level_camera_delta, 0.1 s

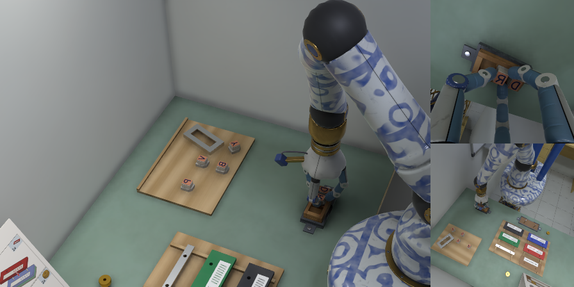R 176 1204 1033, -1 100 -2, 50 2 87, 20, tips 0 -18 147, 17 9 146, -15 9 147. Base. Camera 1247, -3 71 71, 100 5 0

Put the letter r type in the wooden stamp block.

R500500500500500500485t500502499i498499499m501499499 B500500500
